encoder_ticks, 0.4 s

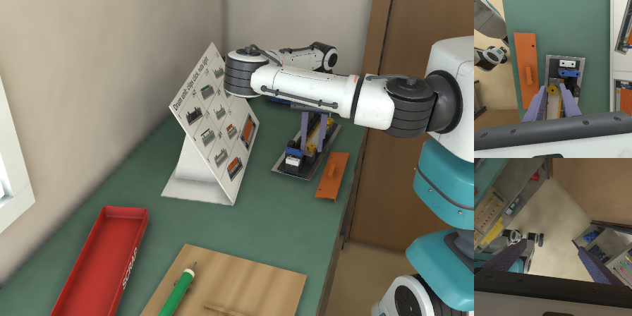R joints -2 113 35 122 -52 103 -136, 291 -331 322, 0 0 -100, 0 -100 0, 128. L joints 93 53 -103 114 87 -80 -148, 416 234 68, 0 0 -100, 48 88 0, 34. Torso joints 368. Base. Camera -620 752 782, 80 -24 -55, -28 -96 1
2025,3333,2449,3438,1452,3214,504,128,3110,2656,878,3339,3044,1139,360,34,368,0,0,2048

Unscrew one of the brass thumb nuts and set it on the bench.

2025,3337,2452,3432,1457,3218,502,128,3116,2658,878,3342,3049,1136,401,0,364,0,0,2048
